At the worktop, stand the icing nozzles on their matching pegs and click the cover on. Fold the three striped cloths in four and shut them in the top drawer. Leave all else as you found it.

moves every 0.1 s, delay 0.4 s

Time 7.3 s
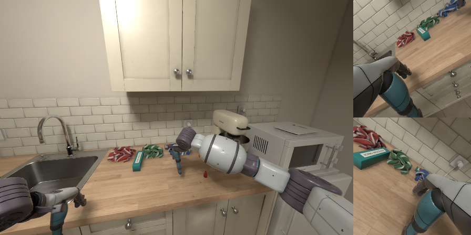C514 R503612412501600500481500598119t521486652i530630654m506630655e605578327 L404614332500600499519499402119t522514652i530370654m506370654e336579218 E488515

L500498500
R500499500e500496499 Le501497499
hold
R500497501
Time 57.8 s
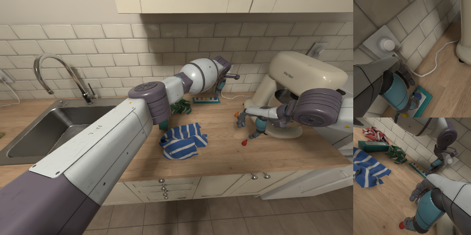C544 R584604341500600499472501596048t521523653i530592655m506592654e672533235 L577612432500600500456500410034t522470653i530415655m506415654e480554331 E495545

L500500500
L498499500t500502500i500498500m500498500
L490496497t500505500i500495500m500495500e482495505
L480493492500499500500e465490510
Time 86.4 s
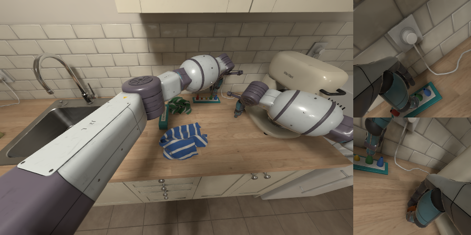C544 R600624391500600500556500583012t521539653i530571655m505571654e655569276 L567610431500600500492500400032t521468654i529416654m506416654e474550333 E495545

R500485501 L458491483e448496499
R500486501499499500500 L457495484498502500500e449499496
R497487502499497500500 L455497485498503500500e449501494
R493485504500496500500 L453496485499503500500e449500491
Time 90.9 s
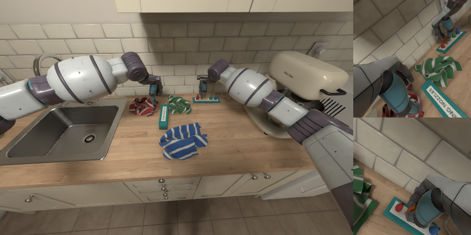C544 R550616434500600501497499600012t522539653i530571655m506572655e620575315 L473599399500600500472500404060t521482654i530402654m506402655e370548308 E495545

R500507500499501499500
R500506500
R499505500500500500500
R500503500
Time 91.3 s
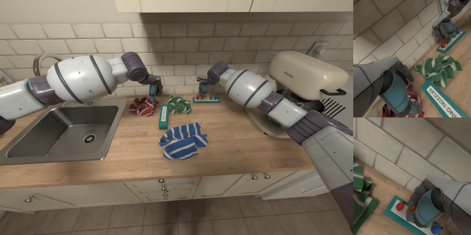C544 R550619434500600501497499600012t522539653i530571655m506572655e619576315 L473599399500600500472500404060t521482654i530402654m506402655e370548308 E495545

R500502500
hold
hold
hold
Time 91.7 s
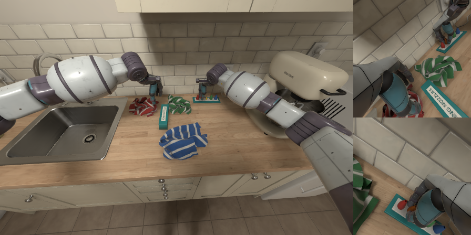C544 R550621434500600500497500600012t522539653i530571655m506572655e619577315 L473599399500600500472500404060t521482654i530402654m506402655e370548308 E495545

Rt500506499i500496499m500499500
Rt500501500i500500501m500499500
Rt500499500i500501500m500501500
hold
Rt500499499i500501499m500501499
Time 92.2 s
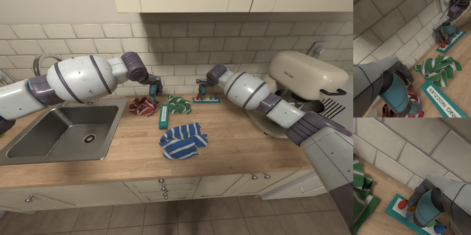C544 R550621434500600500497500600012t522539653i530571655m506572655e619577315 L473599399500600500472500404060t521482654i530402654m506402655e370548308 E495545

Rt500499500i500501500m500502500
Rt500495500i500506500m500506500
Rt500491500i500512499m500511500
Rt500493500m500510500
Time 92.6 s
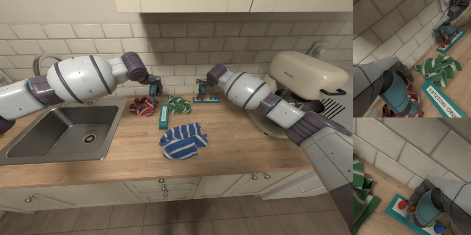C544 R550622434500600500497500600015t522537653i530573655m506573655e619577315 L473599399500600500472500404060t521482654i530402654m506402655e370548308 E495545

Rt500497500i499506500
Rt500501500m500502500
Rt500502500
hold
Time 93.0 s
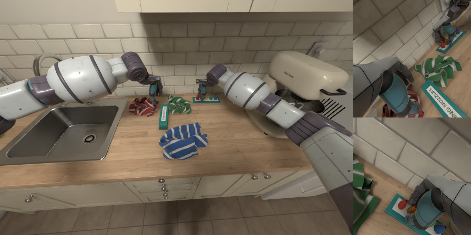C544 R550622434500600500497500600032t522530653i530583654m506582655e619577315 L473599399500600500472500404060t521482654i530402654m506402655e370548308 E495545

hold
R500494500
R500486500
R501479500
R500477500
R500476500500499500500
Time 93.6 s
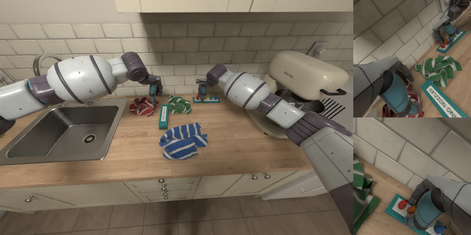C544 R550622434500600500497500600033t522531653i529584655m506584655e619577315 L473599399500600500472500404060t521482654i530402654m506402655e370548308 E495545

R499478498499496500500
R495480491499491500500
R490481482500486500500
R486484473500485500500
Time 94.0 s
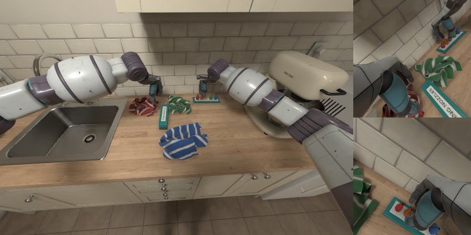C544 R550613434500600500497500600032t522531653i529584655m506584655e620573316 L473599399500600500472500404060t521482654i530402654m506402655e370548308 E495545

R485487469500486500500
R486490472500489501500
R489494479499492501500
R494498489
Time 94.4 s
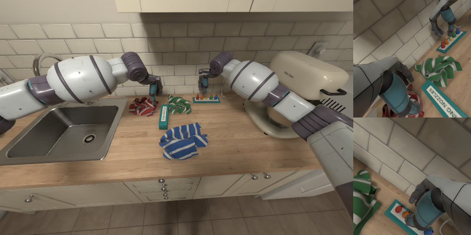C544 R547604429501600500482500598032t522531653i529584655m506584655e624570314 L473599399500600500472500404060t521482654i530402654m506402655e370548308 E495545

R498500497499498500500
hold
hold
R486500499500502500500t499499500i500502500m500502500 L489499496500501500500
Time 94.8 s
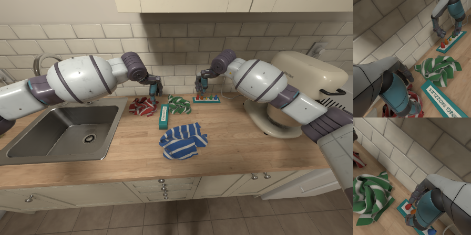C544 R542601419500600500468500595032t522531653i529584655m506584655e627569312 L473599399500600500472500404060t521482654i530402654m506402655e370548308 E495545

R471500498500504500500t499495500i500505500m500505500 L478498493500502500500
R456501496500505500500t500492500i500509500m500508500 L465497490500502500500
R449503496500506500500t500490500i500510500m500510500 L459497488500503500500e474496473
R450505497500507500500e465509518 L461497488500504499500e474494472
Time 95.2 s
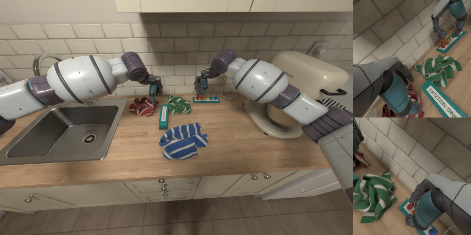C544 R541601418500600500468500595032t522531653i529584655m506584655e626569312 L472599399500600500472500404060t521482654i530402654m506401655e368548307 E495545

R458505498500507500500e468509516 L467496490500504499500
R471508498500507500500t500498500 L475498492499503500500
R481509499500506500500 L482499494499503500500
R489510500500505500500 L488498496500503500500
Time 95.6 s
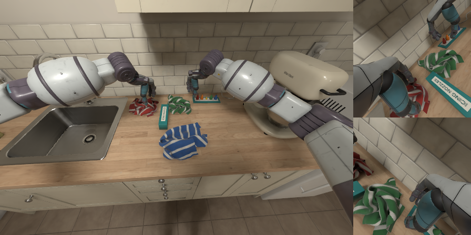C544 R523602418500600500475500597050t521523653i530594655m506594655e614572320 L458598395500600500468500405060t521482654i530402654m506402655e358547296 E495545

R494514501500504500500 L491500497500502500500
R496519501500504500500 L493500497500502500500
R497522501500504500500 L494500498500502500500
R497524500500503500500 L496500498500502500500
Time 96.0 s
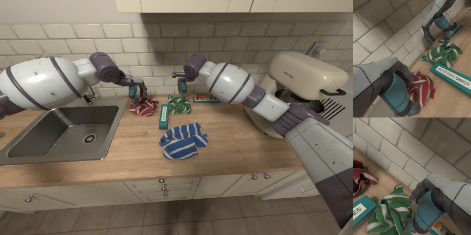C544 R511605417499600500485500599055t521520653i530596655m506596655e606575324 L448597392500600500463500407060t521482654i530402654m506402655e352546289 E495545

R498522500500502500500 L497500499
R499519500500502500500 L499500499499501500500
R500514501501502500500 L500500500
L500500500500501500500
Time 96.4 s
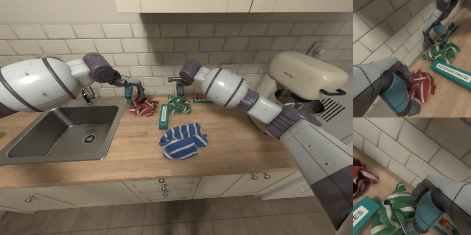C544 R510613418499600499491501600055t521520653i530596655m506596655e604579324 L445597391500600500461500408060t521482654i530402654m506401655e350546287 E495545

R500503500
hold
hold
hold
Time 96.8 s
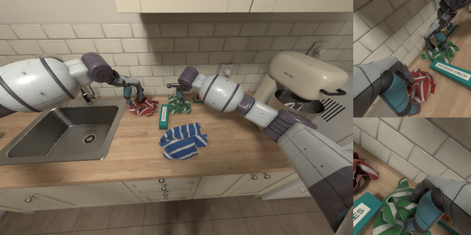C544 R509620418499600500494500600055t521520653i530596655m506596655e603581323 L444597391500600500459500409060t521482654i530402654m506401655e350546287 E495545

hold
Rt500504500i500496500m500496500
Rt500506500i500494500m500495500
Rm500495500
Rt500504500i500494500m500495500
Rt500504500i500493500m500495500
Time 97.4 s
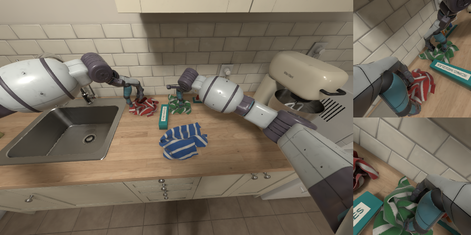C544 R509620418499600500494500600055t521520653i530596655m506596655e603581323 L444597390500600500459500409060t521482654i530402654m506402655e350546287 E495545

Rt500504500m500495500
Rt500504500i500493500m500495500
Rt500504500i500493500m500495500
Rt500504500i500493500m500495500
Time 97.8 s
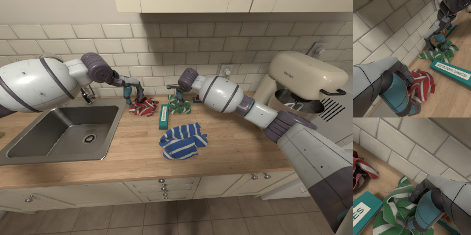C544 R509620418499600500494500600041t521526653i529588655m506589655e603581323 L444597390500600500459500409060t521482654i530402654m506401655e350546287 E495545

Rt500505500i500493500m500495500
Rt500505500i500493500m500495500
Rt500505500i500493499m500495500
Rt500505500i500492499m500495500
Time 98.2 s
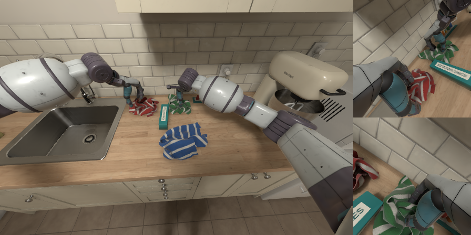C544 R509620418499600500494500600030t521531653i529579655m506582655e603581323 L444597390500600500459500409060t521482654i530402654m506401655e350546287 E495545

Rt500505500i500493500m500495500
Rt500506500i500495500m500495500
Rt500506500i500494500m500495500
Rt500506500i500493499m500495500
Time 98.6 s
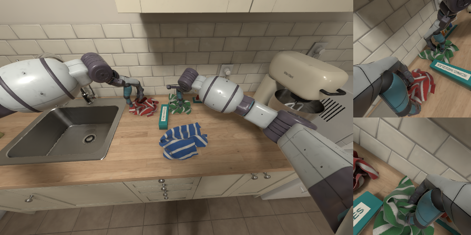C544 R509620418499600500494500600018t522536654i529571655m506576655e603581323 L444597390500600500459500409060t521482654i530402654m506402655e350546287 E495545

Rt500507500i500493499m500494500
Rt500507500m500494500
Rt500504499m500494500
Rm500493499
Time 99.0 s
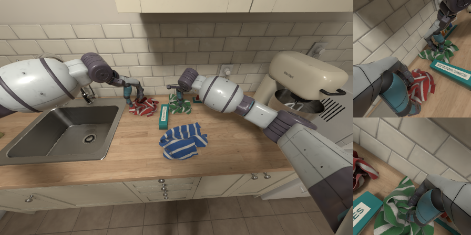C544 R509620418499600500494500600007t522541654i530566656m506571655e603581323 L444597390500600500459500409060t521482654i530402654m506401655e350546287 E495545

R500500500t500512497i500494498m500497498
Rt502524493i499487495m501495496
Rt503534488i499481492m501492495
Rt504536486i499478491m501490495
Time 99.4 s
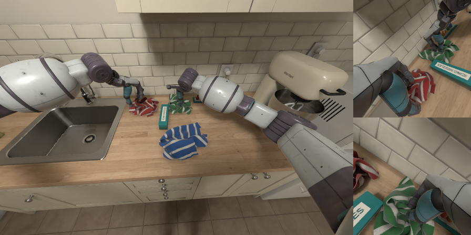C544 R509620418499600500494500600003t521540655i530562655m506565656e603581323 L444597390500600500459500409060t521482654i530402654m506401655e350546287 E495545

hold
Rt504535486
hold
hold
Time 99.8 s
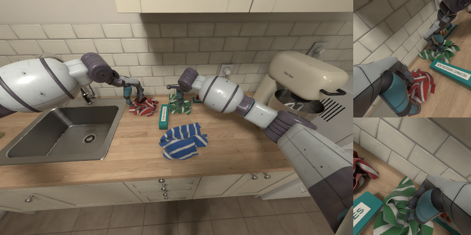C544 R509620418499600500494500600000t521543654i528562655m506564655e603581323 L444597390500600500459500409060t521482654i530402654m506401655e350546287 E495545

R500497500
R500493500501500500500
R500487500503500500500t505536486
R500485500503500500500
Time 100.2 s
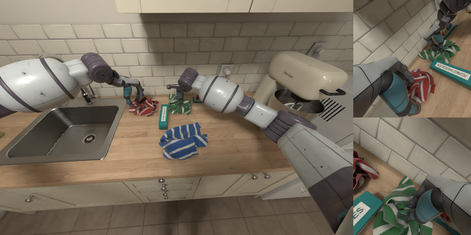C544 R509620418499600500494500600000t520543654i528562655m506565655e603581323 L444597390500600500459500409060t521482654i530402654m506401655e350546287 E495545

R500483499503500500500e502497500
R500483500503500500500e502498500
R500483500504500500500
R501484500504500500500
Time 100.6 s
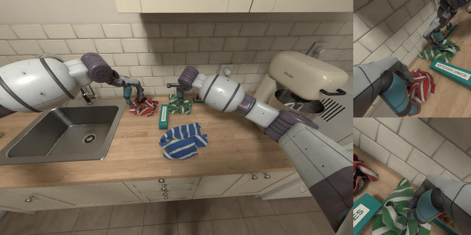C544 R509616418499600503494497600000t519543655i528561654m506564654e604580323 L444597390500600500459500409060t521482654i530402654m506401655e350546287 E495545

R501482499503500500500
R500483499503500500500
R499485499503500500500
R500487499502500500500
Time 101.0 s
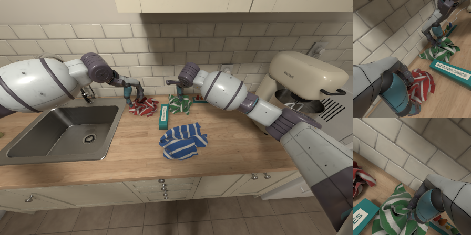C544 R509608418499600508493492599000t519542655i528561654m506564654e606578323 L444597390500600500459500409060t521482654i530402654m506401655e350546287 E495545

R500489500502500500500
R500492500
R500496500
hold
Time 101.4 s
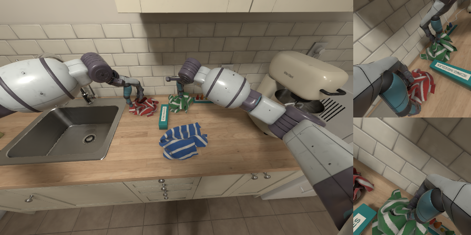C544 R509603418499599512494488599000t519542655i528561654m506564654e606577323 L444597390500600500459500409060t521482654i530402654m506401655e350546287 E495545

hold
hold
hold
R499495499503499500500
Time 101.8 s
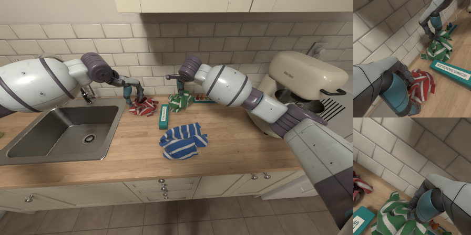C544 R509600418499599513494487599000t519542655i528561654m506564654e607575323 L444597390500600500459500409060t521482654i530402654m506402655e350546287 E495545

R499489498505497501500
R498482497507496502500
R499479497508495502500
R498477497509494502500
R498477497510494502500
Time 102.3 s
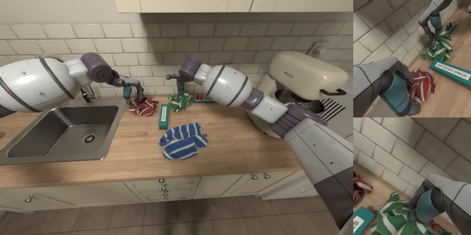C544 R509598418499599516492484598000t519542655i528561654m506564654e608575323 L444597390500600500459500409060t521482654i530402654m506401655e350546287 E495545

R498477498510495502500
R498477497509495502500
R498477497509494502500
R498478497509494502500
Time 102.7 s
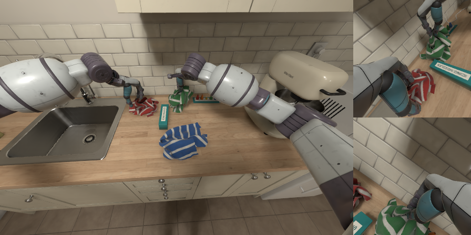C544 R508589417495596527485472595000t519542655i528561654m506563654e613573321 L444597390500600500459500409060t521482654i530402654m506402655e350546287 E495545

R498478497509494503500
R498477497509494503500
R499478497509495503500e508502493
R499478497508495504500e507503493
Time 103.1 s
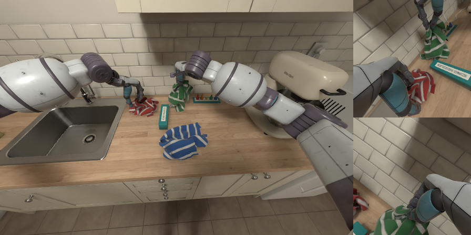C544 R507580416491592538480461590000t519542655i528561654m506563654e616572319 L444597390500600500459500409060t521482654i530402654m506401655e350546287 E495545

R499478497508495504500
R499477497508495504500
R499478497508495503500
R499478498508495503500
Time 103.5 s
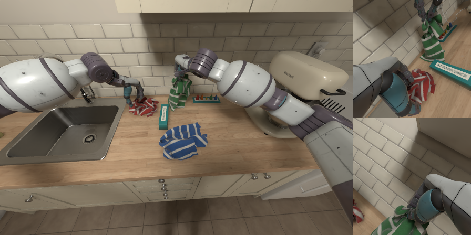C544 R506570416484585550474447581000t519542655i528561654m506563654e620572316 L444597391500600500459500409060t521482654i530402654m506402655e350546287 E495545

R499479498507495503500
R499482497507496503500
R499486498506497503500
R500490499504497502500
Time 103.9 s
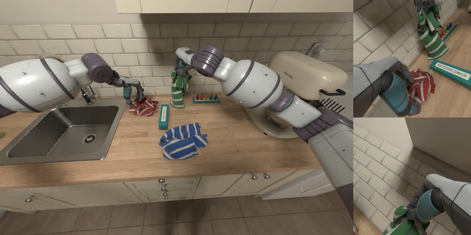C544 R505561415477579557471438573000t519542655i528561654m506563654e623572314 L444597391500600500459500409060t521482654i530402654m506401655e350547287 E495545

R500494500
hold
hold
hold
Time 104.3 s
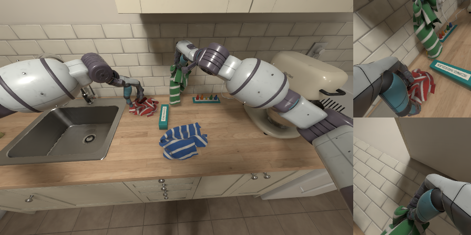C544 R504553414470571563469430564000t519542655i528561654m506563654e625572312 L444597391500600500459500409060t521482654i530402654m506401655e350547287 E495545

hold
hold
hold
hold
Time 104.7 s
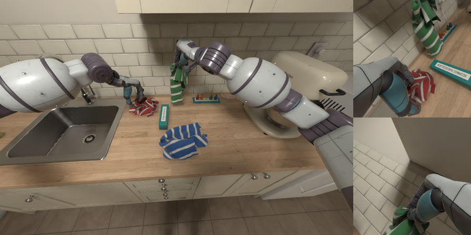C544 R504551414469571564469429563000t519542655i528561654m506563654e625572312 L444597391500600500459500409060t521482654i530402654m506401655e350547287 E495545

hold
hold
hold
hold
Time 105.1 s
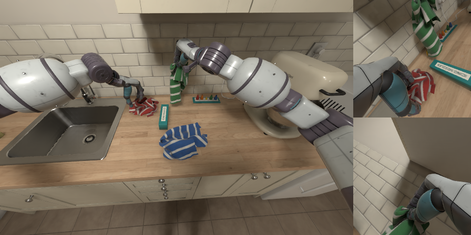C544 R504551414469571564469429563000t519542655i528561654m506563654e625572312 L444597391500600500459500409060t521482654i530402654m506401655e350546287 E495545

hold
hold
hold
hold
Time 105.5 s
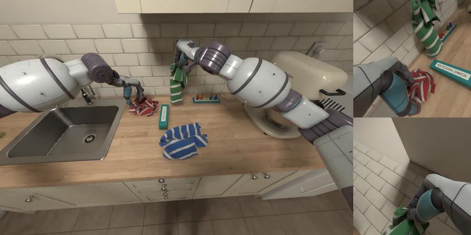C544 R504552414469571564469429563000t519542655i528561654m506563654e625572312 L444597391500600500459500409060t521482654i530402654m506401655e350547287 E495545

hold
hold
hold
hold
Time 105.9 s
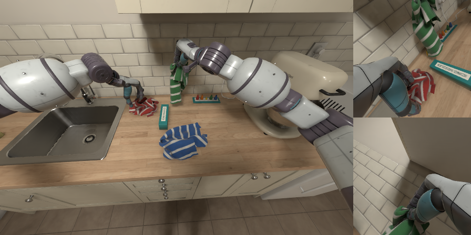C544 R504551414469571564469429563000t519542655i528561654m506563654e625572312 L444597391500600500459500409060t521482654i530402654m506401655e350547287 E495545

hold
hold
hold
hold
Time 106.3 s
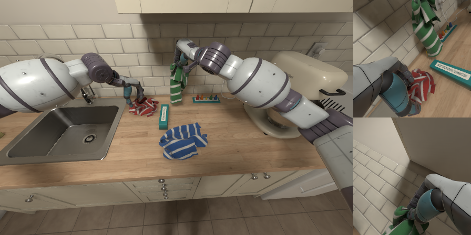C544 R504551414469571564469429563000t519542655i528561654m506563654e625572312 L444597391500600500459500409060t521482654i530402654m506401655e350547287 E495545

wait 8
R501496498501499501500 Lt500494500i500503500m500504500
R501492496503498502500 Lt500492500i500505500m500505500
R502490493504498503500 Lm500505500
R502490491505497503500 Li500505500m500505500
R502492488504497502500 Lt500499500i500501500m500501500
R503495485 Lt501496499i500503500m500502500
R504498482 Lt500500499
R505498479 Lt500497500m500502500
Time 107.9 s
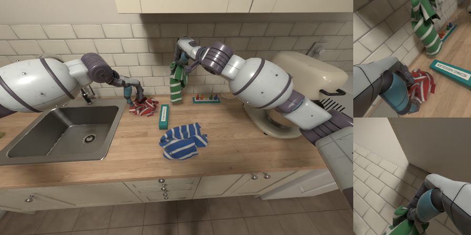C544 R505548412466567566470426560000t519542655i528561654m506563654e628573310 L444597391500600500459500409048t521475654i530406654m506406655e350547287 E495545

R507499477499500499500 Lt500502500
R508499477498500499500
R508499481 Lt500502500
R510500486498500499500
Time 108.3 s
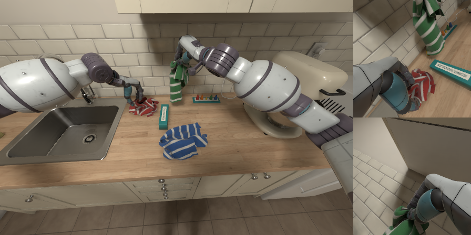C544 R505546406463565567469424557000t519542655i528561654m506563654e630573307 L444597391500600500459500409043t522472653i529409654m506409654e350547287 E495545

R514500491498501499500
R521500495498502499500
R529500497498503499500
R537500498497503499500
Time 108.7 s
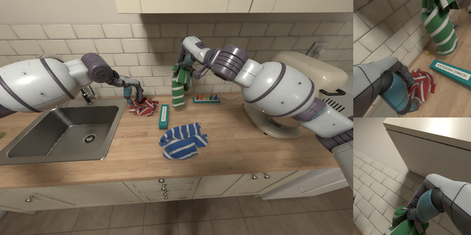C544 R509546396464566566469425558000t519542655i528561654m506563654e637571302 L444597391500600500459500409044t521474653i529410654m506410654e350547287 E495545

R544500499497503499500
R550500500498503499500
R553501501498503499500
R555502501498503499500
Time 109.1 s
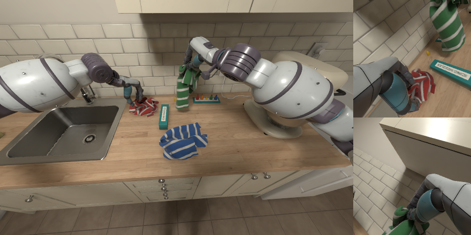C544 R519546394467569565470427562000t519542655i528561654m506563654e645567294 L444597391500600500459500409044t521474653i529410654m506410654e350547287 E495545

R555502502497503499500
R555501502497503499500e524473460
R552501502498503499500e521473462
R549502501498503499500
